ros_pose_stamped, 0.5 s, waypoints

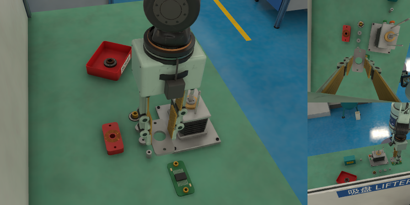R 467 568 164, 0 1 -100, -25 -97 -1, 47. Base. Camera 102 818 732, 58 -36 -73, -50 -87 3
pose: {position: {x: 0.4673, y: 0.5676, z: 0.1645}, orientation: {x: -0.992, y: 0.125, z: -0.001, w: 0.007}}
gripper: {position: 0.0469}
base: {forward: 0.0000, left: 0.0000, turn_left: 0.000}

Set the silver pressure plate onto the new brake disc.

pose: {position: {x: 0.5342, y: 0.4489, z: 0.2517}, orientation: {x: -0.992, y: 0.126, z: -0.001, w: 0.000}}
gripper: {position: 0.0375}
